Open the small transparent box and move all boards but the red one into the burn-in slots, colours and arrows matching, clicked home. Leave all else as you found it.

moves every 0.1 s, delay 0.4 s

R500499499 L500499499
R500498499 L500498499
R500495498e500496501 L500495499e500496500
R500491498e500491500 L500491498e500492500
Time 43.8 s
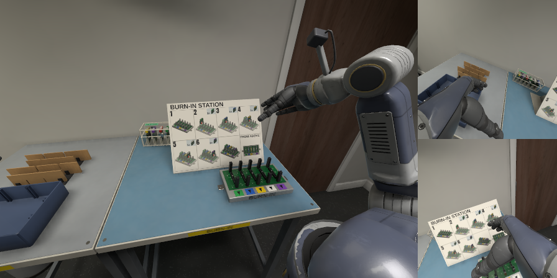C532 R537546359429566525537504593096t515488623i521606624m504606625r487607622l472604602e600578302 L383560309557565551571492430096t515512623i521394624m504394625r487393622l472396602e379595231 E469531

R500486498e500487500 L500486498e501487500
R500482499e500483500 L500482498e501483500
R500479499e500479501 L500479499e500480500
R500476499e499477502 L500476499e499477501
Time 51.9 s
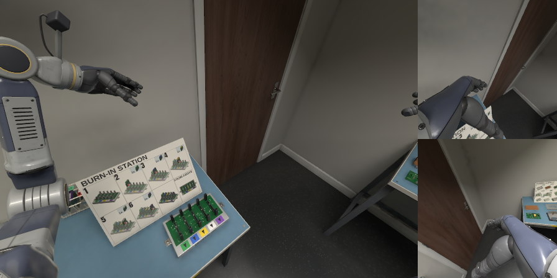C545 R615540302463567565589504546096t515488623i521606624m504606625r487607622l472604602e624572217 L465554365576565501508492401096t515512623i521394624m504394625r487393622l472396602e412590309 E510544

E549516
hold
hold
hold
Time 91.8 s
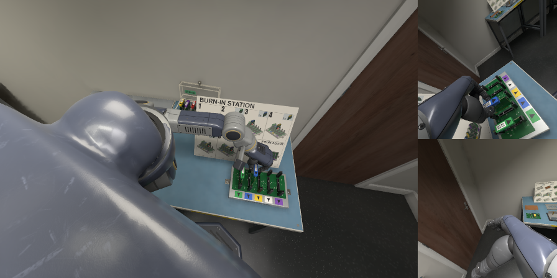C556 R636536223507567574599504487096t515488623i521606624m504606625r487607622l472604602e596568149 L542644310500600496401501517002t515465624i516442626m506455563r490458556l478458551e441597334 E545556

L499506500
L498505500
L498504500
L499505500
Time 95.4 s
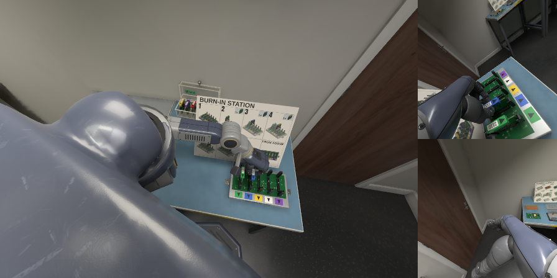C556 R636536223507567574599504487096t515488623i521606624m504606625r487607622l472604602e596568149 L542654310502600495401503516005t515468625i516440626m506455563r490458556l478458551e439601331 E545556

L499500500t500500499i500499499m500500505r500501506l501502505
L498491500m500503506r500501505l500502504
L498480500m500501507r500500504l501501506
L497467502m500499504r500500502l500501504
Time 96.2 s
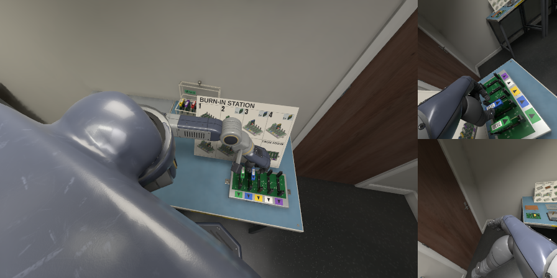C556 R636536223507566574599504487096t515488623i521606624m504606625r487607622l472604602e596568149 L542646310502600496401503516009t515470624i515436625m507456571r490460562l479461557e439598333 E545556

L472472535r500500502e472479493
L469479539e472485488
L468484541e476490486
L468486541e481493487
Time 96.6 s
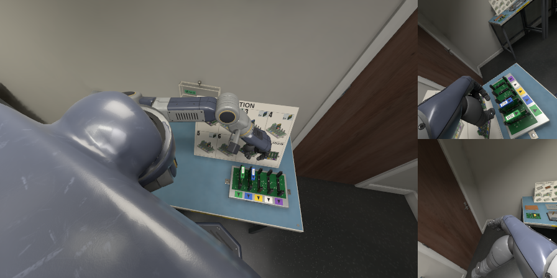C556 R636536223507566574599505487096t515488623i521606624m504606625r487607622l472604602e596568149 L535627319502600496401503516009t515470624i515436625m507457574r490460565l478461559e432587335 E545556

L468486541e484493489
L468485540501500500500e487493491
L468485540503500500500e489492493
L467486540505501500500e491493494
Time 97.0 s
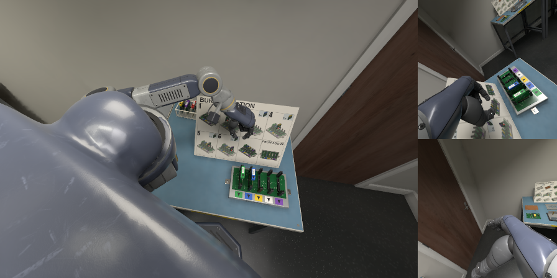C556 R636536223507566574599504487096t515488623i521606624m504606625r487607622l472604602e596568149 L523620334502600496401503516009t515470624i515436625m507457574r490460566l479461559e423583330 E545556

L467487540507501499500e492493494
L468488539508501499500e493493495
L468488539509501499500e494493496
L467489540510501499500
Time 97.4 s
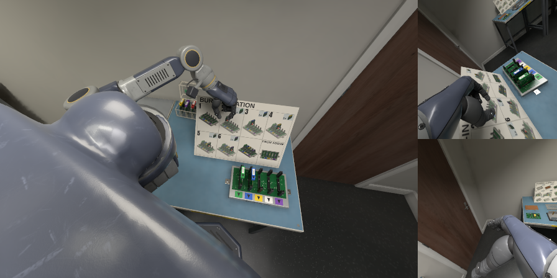C556 R636536223507567574599504487096t515488623i521606624m504606625r487607622l472604602e596568149 L507613355503600500401503516009t515470624i515436625m507457574r490460566l479461559e416579325 E545556

L467490540510501499500
L467491539511501499500e498497499
L467492539511501499500e498496499
L467494540511500498500e500499500
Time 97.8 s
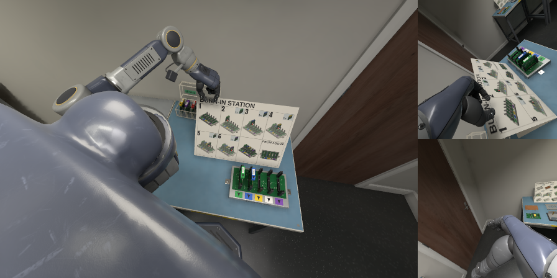C556 R636536223507567574599504487096t515488623i521606624m504606625r487607622l472604602e596568149 L495608371505599511402503518009t515470624i515436625m507457574r490460566l479461559e413577323 E545556

L467497540512501498500e502500502
L467502539512501498500e503501503
L468507539512501498500e505503505
L471519535511501499500
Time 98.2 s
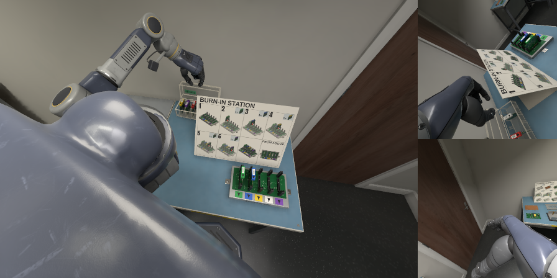C556 R636536223507567574599504487096t515488623i521606624m504606625r487607622l472604602e596568149 L481605389507596526402502520009t515470624i515436625m507457574r490460566l479461559e413576322 E545556

L474531530511501499500
L480541523511501498500
L485547516510501498500e508525495
L489550510509500499500e508525494
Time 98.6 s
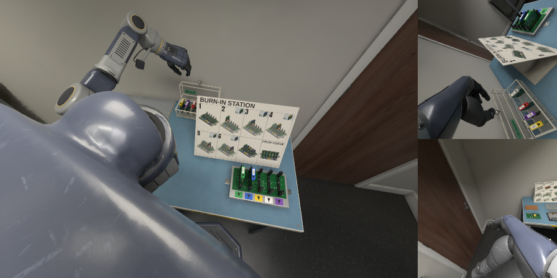C556 R636536223507567574599504487096t515488623i521606624m504606625r487607622l472604602e596568149 L465608409511589544402501522009t515470624i515436625m507457574r490460566l479461559e415578325 E545556

L492551507509500499500e510527493
L495550504508501499500e511525495
L497545502506501499500e512520497
L498536500504500499500e511515499
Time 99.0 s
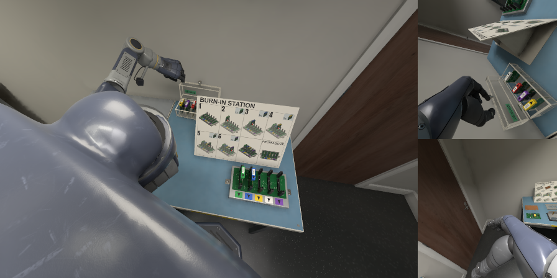C556 R636536223507567574599504487096t515488623i521606624m504606625r487607622l472604602e596568148 L458628418514581556403501523009t515470624i515436625m507457574r490460566l479461559e419589323 E545556

L499527499
L500520499501500500500
L499515499
L499508499
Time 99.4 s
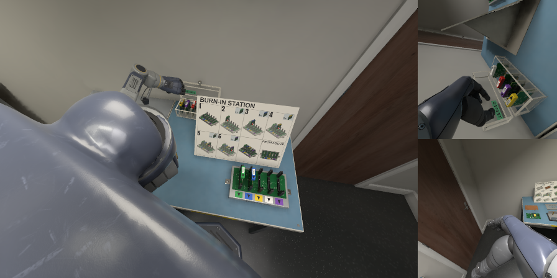C556 R636536223507567574599504487096t515488623i521606624m504606625r487607622l472604602e596568149 L456648420516576563403500524009t515470624i515436625m507457574r490460566l479461559e424598322 E545556

L500502499
hold
hold
hold
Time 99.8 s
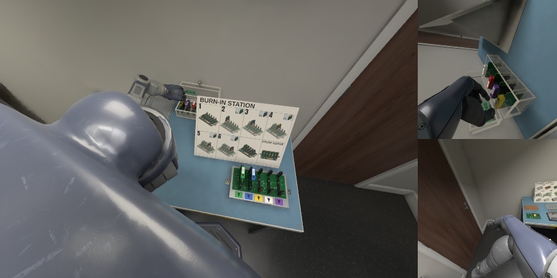C556 R636536223507567574599504487096t515488623i521606624m504606625r487607622l472604602e596568149 L456655420516575564403500524009t515470624i515436625m507457574r490460566l479461559e427600322 E545556

L499505499
L499511499
L500512499
L500510499
L500507499
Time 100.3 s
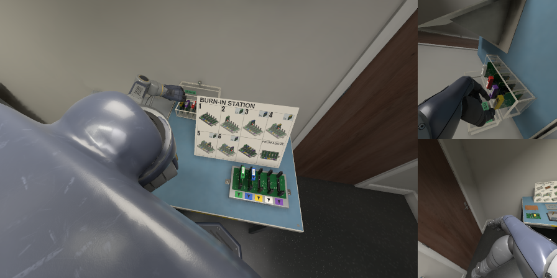C556 R636536223507567574599504487096t515488623i521606624m504606625r487607622l472604602e596568149 L456656420516575564403500524009t515470624i515436625m507457574r490460566l479461559e427601323 E545556

L500503499
L500502499
L500502499i500500501
hold
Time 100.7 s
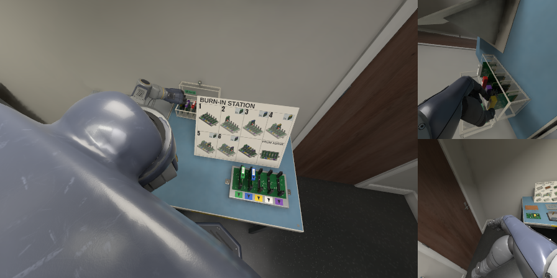C556 R636536223507567574599504487096t515488623i521606624m504606625r487607622l472604602e596568149 L456661420516575564403500524009t515470624i515436625m507457574r490460566l479461559e429601324 E545556

Lt500497500i500503500
Lt500496501i501506500
Li501506500
Lt500496500i501505500
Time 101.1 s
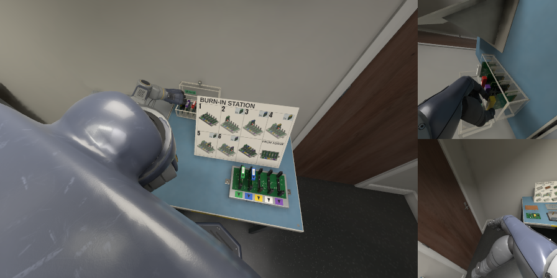C556 R636536223507567574599504487096t515488623i521606624m504606625r487607622l472604602e596568149 L456661420516575564403500524008t515470624i515437625m507457574r490460566l479461559e430602324 E545556

Li500503499
Lt501492497i501507497m500500498r500500499l500500499
Lt501487495i502512495m500500497r500500497l501500497
Li502513495
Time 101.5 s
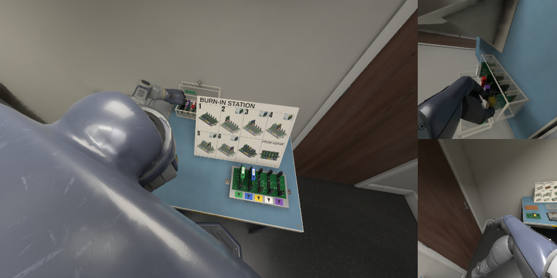C556 R636536223507567574599504487096t515488623i521606624m504606625r487607622l472604602e596568149 L456661420516575564403500524004t515468625i516441626m507457574r490460566l479461559e430602324 E545556

Lt501487496m500500497r500500497
Lm500500497r500500497l500500498
Lm500500497l500500498
Lm500500497r500500497l500500498
Lm500500497r500500497l500499498
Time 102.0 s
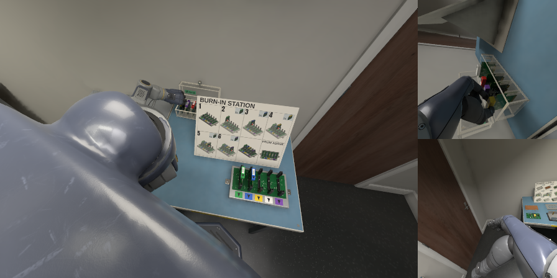C556 R636536223507567574599504487096t515488623i521606624m504606625r487607622l472604602e596568148 L456662420516575564403500524002t515466624i516442625m507456571r490460563l479461556e430602324 E545556

L499498499
L499491499m500500497r499499498l500499498
L500481499
L499468499m500500497r500499498l500499498e486492495
L499458499e483488495
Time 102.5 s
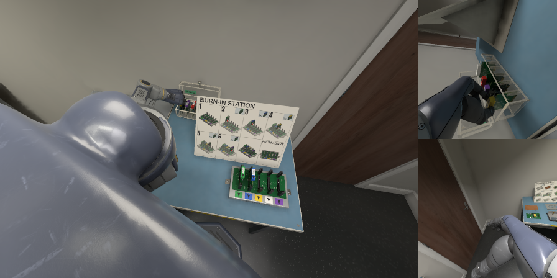C556 R636536223507567574599504487096t515488623i521606624m504606625r487607622l472604602e596568149 L456661420516575564403500524002t515466624i516442625m507456567r491460559l479460554e430602324 E545556

L500451499e483485496
L501448498m500499499r499498499e485484497
L502446496e485482498
L503446494e486482498
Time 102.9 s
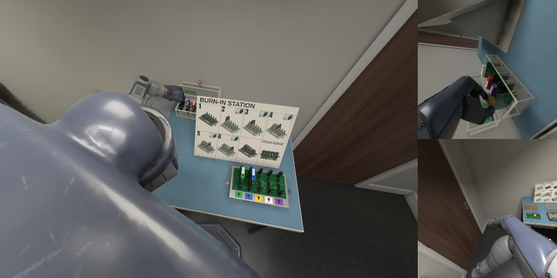C556 R636536223507567574599504487096t515488623i521606624m504606625r487607622l472604602e596568148 L456654420516575564403500524002t515466624i516442625m507456565r490459557l478459552e426600322 E545556

L506447491e487483497
L508448489e488483497
L512450484500499500500e488484495
L516453480e489485494
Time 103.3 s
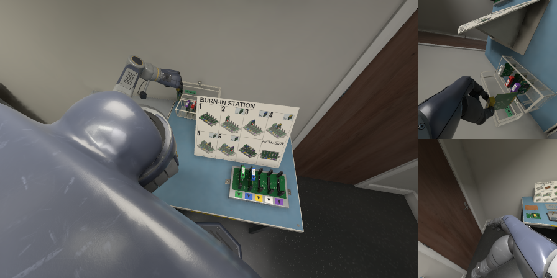C556 R636536223507567574599504487096t515488623i521606624m504606625r487607622l472604602e596568149 L457628419516575564403500524002t515466624i516442625m507455563r490457556l478459551e417591320 E545556

L520458475e489487492
L524464470e489490490
L528472465e490494489
L531479462500499499500e491495489
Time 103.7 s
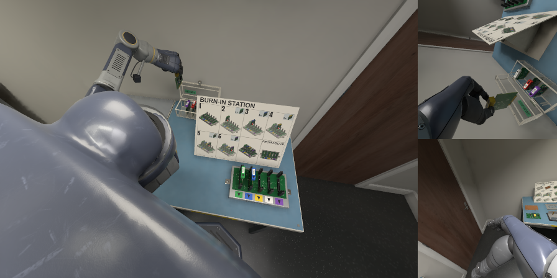C556 R636536223507567574599504487096t515488623i521606624m504606625r487607622l472604602e596568149 L461608414515575564403500523002t515466624i516442625m507455563r490457556l478459551e413585319 E545556

L533485460e494500490
L533490459e502511496
L533493458500500500500e510525501
L534496458e517531505
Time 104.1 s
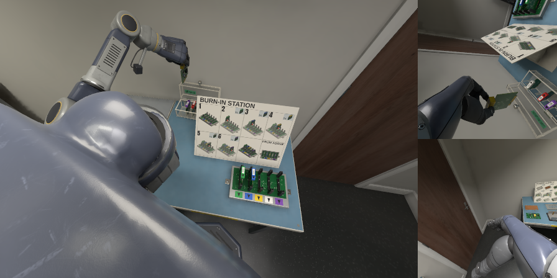C556 R636536223507567574599504487096t515488623i521606624m504606625r487607622l472604602e596568149 L473592400515575564403500523002t515466624i516442625m507455563r490457556l478459551e407580313 E545556

L534498459500499500500e520530507
L533500459e516519507
L533502458e509507507
L533503458499499499500e507500510
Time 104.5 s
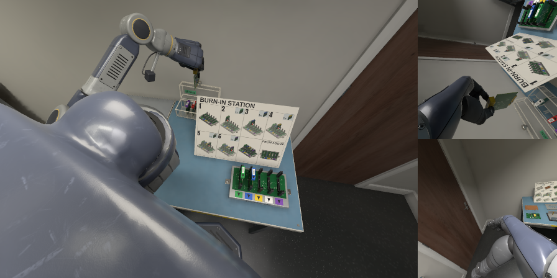C556 R636536223507567574599504487096t515488623i521606624m504606625r487607622l472604602e596568149 L489588382514575565402500522002t515466624i516442625m507455563r490457556l478459551e411589313 E545556

L533504458
L533506459500500500500
L533508459500500500500
L533509459
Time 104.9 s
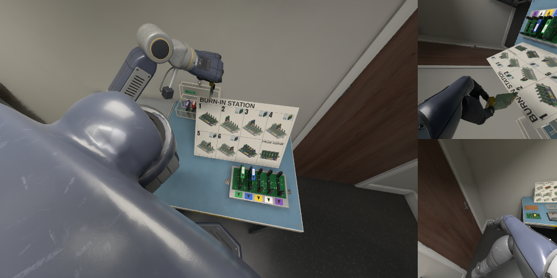C556 R636536223507567574599504487096t515488623i521606624m504606625r487607622l472604602e596568149 L504588364513575565402500520002t515466624i516442625m507455563r490457556l478459551e416594317 E545556

L533508459
L532509459500499500500
L532513459e553490534
L531517460
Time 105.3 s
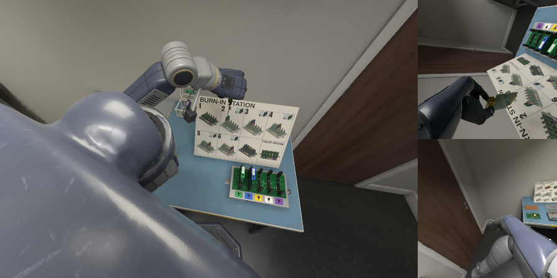C556 R636536223507567574599504487096t515488623i521606624m504606625r487607622l472604602e596568149 L519591346513575565402500519002t515466624i516442625m507455563r490457556l478459551e425592327 E545556

L529522463500499499500
L528527465
L525533468
L521538472500500500500e535516494
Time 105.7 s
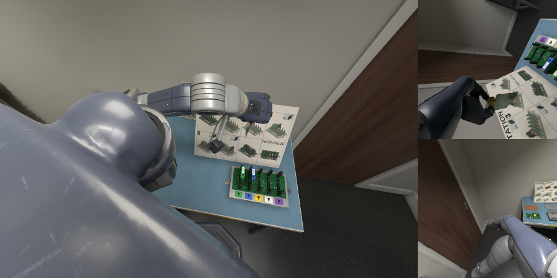C556 R636536223507567574599504487096t515488623i521606624m504606625r487607622l472604602e596568149 L534597329512575565402500519002t515466624i516442625m507455563r490457556l478459551e447589341 E545556

L516543478e520516491
L512547484e508517488
L508547489e498516489
L504545493e496512491
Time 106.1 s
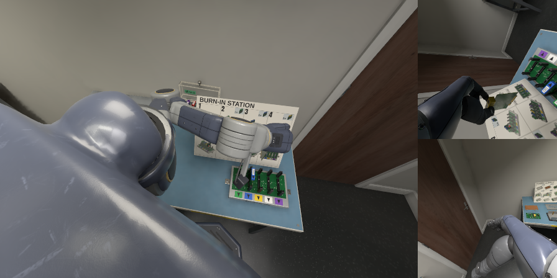C556 R636536223507567574599505487096t515488623i521606624m504606625r487607622l472604602e596568149 L546610314512575565402500518002t515466624i516442625m507455563r490457556l478459551e468595342 E545556

L501537496e495507494
L500529498
L499521500
L498516500
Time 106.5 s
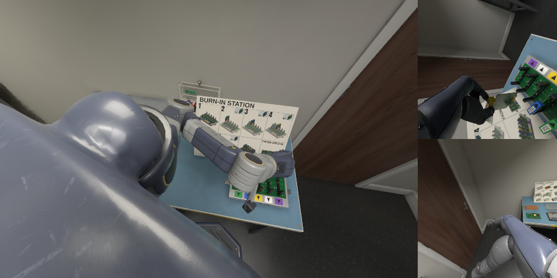C556 R636536223507567574599505487096t515488623i521606624m504606625r487607622l472604602e596568149 L551628308511575565402500517002t515466624i516442625m507455563r490457556l478459551e470601338 E545556

L498509500
L499502500500499500500
hold
hold
